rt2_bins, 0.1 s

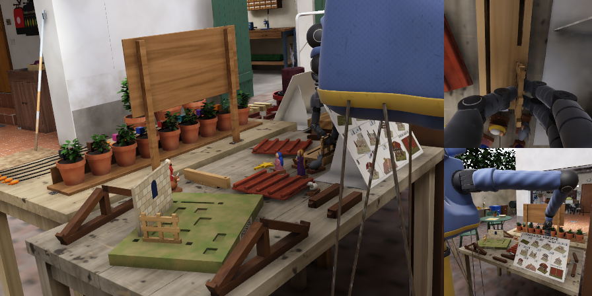R 575 -577 80, -5 0 -100, -100 0 5, 0, tips 0 -11 176, 15 11 177, -15 11 178. Base. Camera -316 941 554, 66 -71 -26, -75 -66 -9

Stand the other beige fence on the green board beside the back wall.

0 128 128 132 128 128 128 255 128 128 128 128 128 128 128 128 128 128 128 128
